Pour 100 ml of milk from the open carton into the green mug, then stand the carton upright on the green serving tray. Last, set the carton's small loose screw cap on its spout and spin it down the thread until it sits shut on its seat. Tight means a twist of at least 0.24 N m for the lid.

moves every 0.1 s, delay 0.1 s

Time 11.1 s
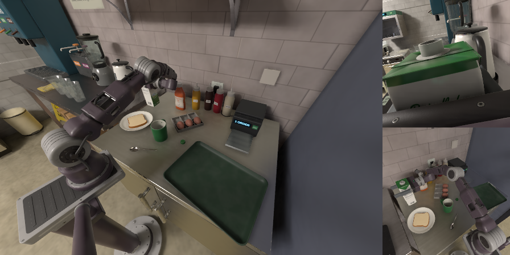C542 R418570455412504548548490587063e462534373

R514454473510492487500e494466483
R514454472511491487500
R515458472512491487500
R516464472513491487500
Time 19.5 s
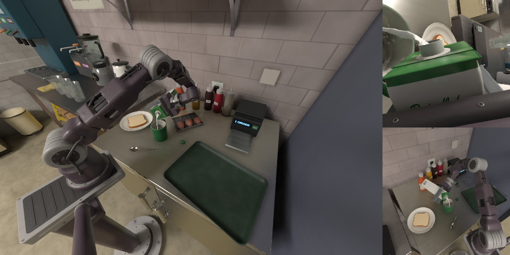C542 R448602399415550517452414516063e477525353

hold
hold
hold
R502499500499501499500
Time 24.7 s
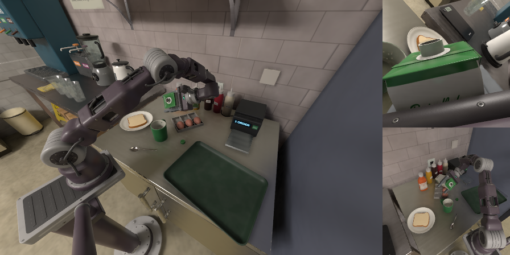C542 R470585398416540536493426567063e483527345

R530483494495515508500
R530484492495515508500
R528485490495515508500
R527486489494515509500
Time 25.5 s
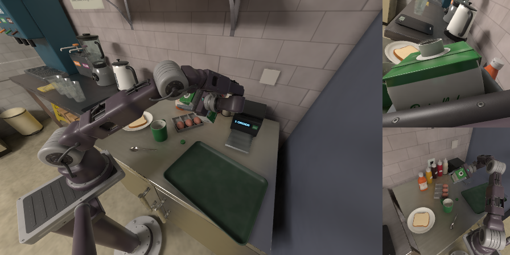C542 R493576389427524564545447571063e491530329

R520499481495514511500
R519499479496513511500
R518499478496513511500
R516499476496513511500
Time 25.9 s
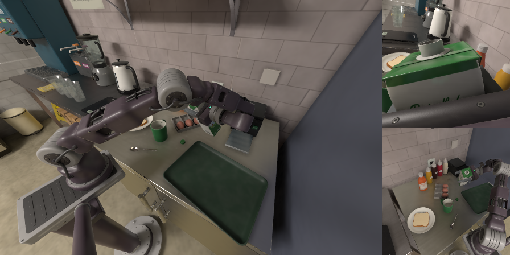C542 R500576381436516575566460564063e493531321

R515499474497513512500
R513498471497513513500
R512498470497512513500
R510499467497512513500
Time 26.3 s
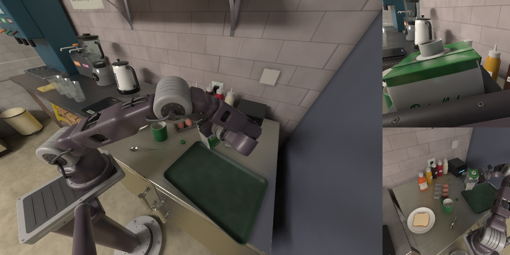C542 R506575370449507586583479551063e494531311

R508500467498511513500
R506506471498510511500
R504513478499507508500
R501518489499503504500
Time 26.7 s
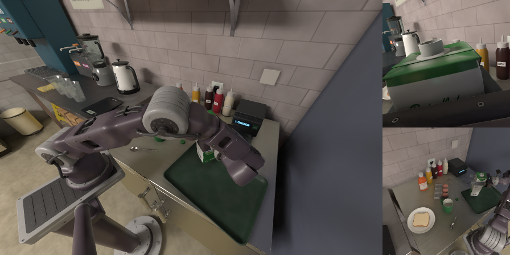C542 R510577357463501593593496537063e493531300

R500519497
R500516500
R500510500
R500504500
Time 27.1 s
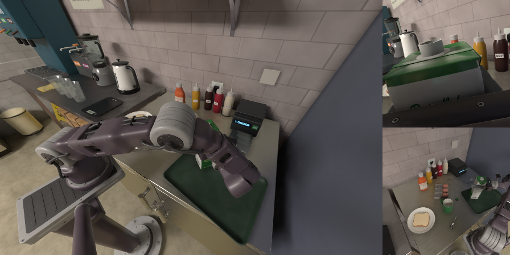C542 R510585356464499593593498536063e495538297

hold
hold
R500503499498501502532
hold
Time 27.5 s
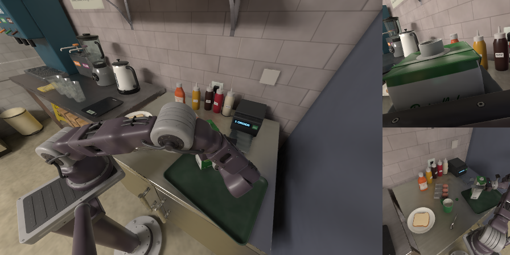C542 R510585356465499594594499535063e495538298

R499503499499500501500
hold
hold
hold
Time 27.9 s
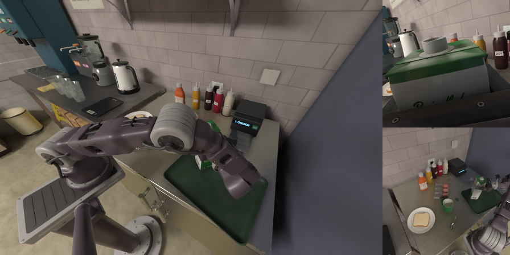C542 R510586355465500594594500535095e495538297

hold
hold
hold
hold
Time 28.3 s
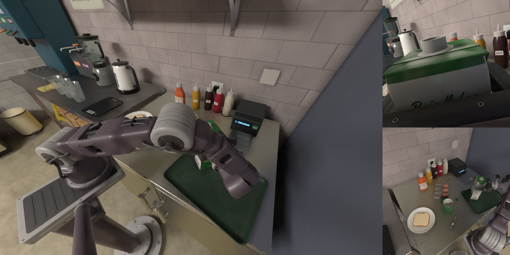C542 R510586355465500594594500535095e495538297

R501494498
R502487495
R504477490
R505469486
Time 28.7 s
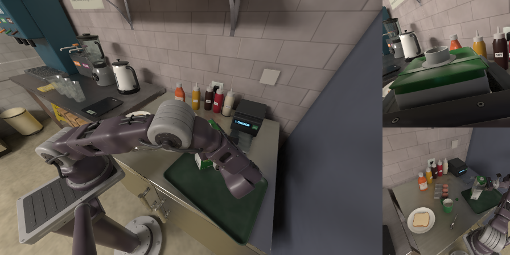C542 R510582354465500594594500535095e495536297

R505464485499499499500
R503464487497499498500
R500472493493498497500
R496481500490497496500
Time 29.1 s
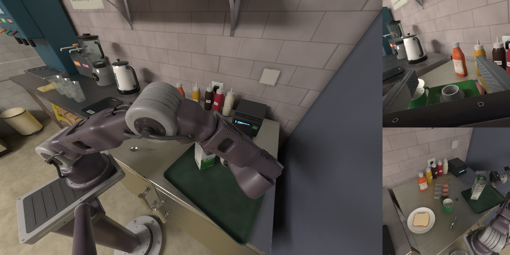C542 R512567348464505593593500536095e490527295

R493489506487496495500
R490496509485495494500
R490501511484495493500
R490504511484495493500
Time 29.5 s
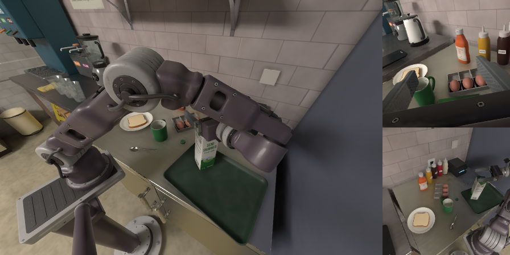C542 R508564351459529586590500543095e483515303

R490508510484495492500
R490511510484495491500
R490512510484495491500
R491514510484495491500
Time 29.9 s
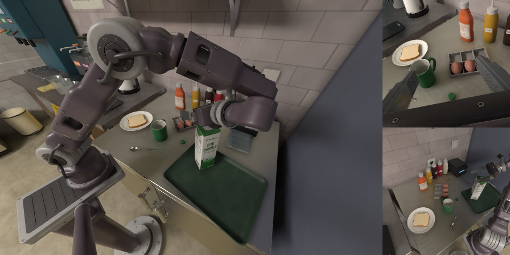C542 R504568356458553574587500549095e476507312

R491516509484495491500
R491518509485495491500
R491520509485495490500
R491521509485495490500
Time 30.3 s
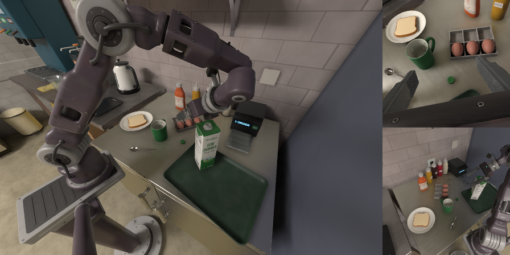C542 R501574359461570560584500555095e471503319

R492521509484495489500
R492521508485495489500
R492521508485495489500
R493522508486495489500
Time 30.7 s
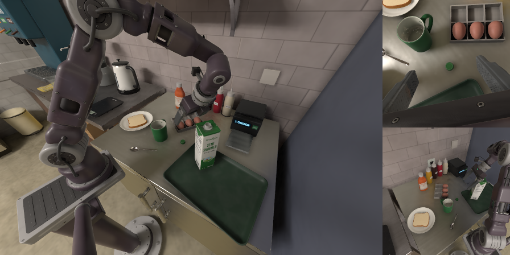C542 R497583363470587540579500561095e463499328

R493525509486495488500
R493529509486495488500
R493535509486495488500
R493541508487495488500
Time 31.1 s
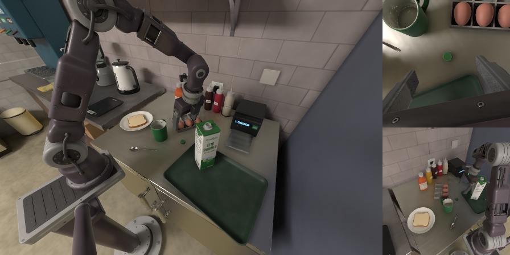C542 R494595366483597519575500567095e456497337

R494541507489496489500
R495537506490497490500
R496527505493498493500
R497517503496498495500
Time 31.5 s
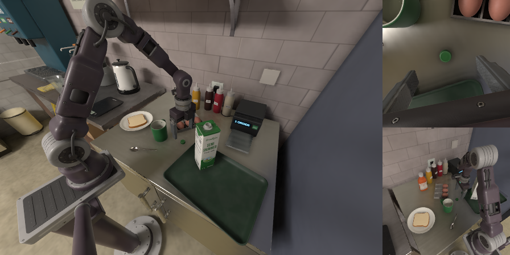C542 R492611369497600503571500571095e452501350

R499508501
R500503500499500499500
hold
hold
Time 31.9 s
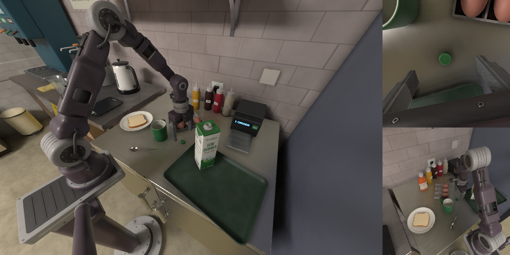C542 R491615370500600500570500571095e450504355

R500503500500500500460
R499508500
R499515500
R499520500
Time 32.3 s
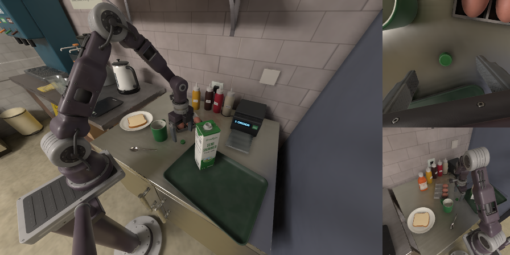C542 R491618370500600500570500571095e451505356

R499523500
R499523500
R499519500
R500513500
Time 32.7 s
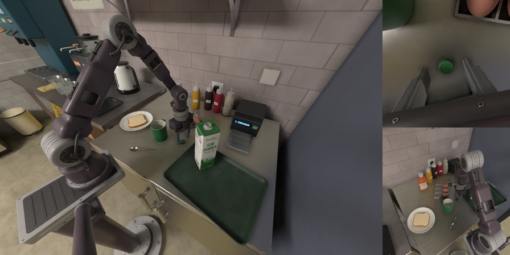C542 R491627370500600500570500571055e455511360

R500508500
R500504500
R500502500
hold
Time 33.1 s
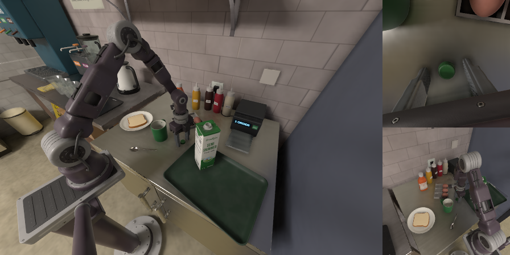C542 R491629370500600500570500571055e456512361

hold
hold
R500500500500500500460
R500500500500500500460
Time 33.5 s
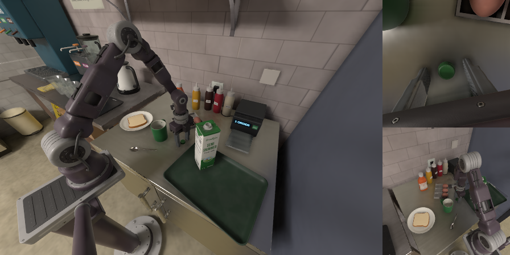C542 R491630370500600500570500571055e456512361

R500500500500500500460
hold
R500500500500500500461
hold
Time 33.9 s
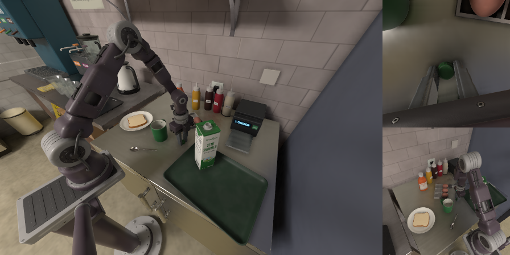C542 R491630370500600500570500571026e456512361

hold
hold
R500495500500495500500
R500490500500489500500
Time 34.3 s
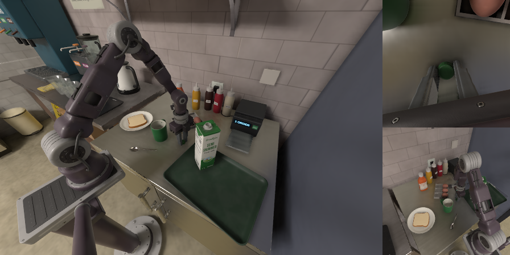C542 R491629370500600500569500572026e456512361

R500482500500479500500
R501475499500470500500
R502469498500462500500
R503465496500457501500
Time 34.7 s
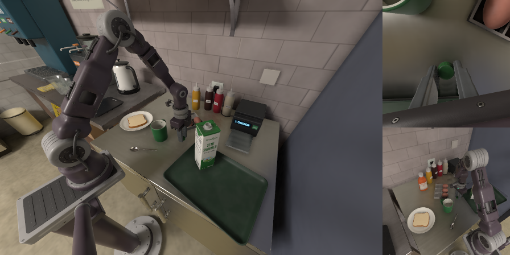C542 R491619370501600500533499594026e454505353

R504463494499455501500
R506463492500455500500
R507463492500455500500
R507464492500454500500
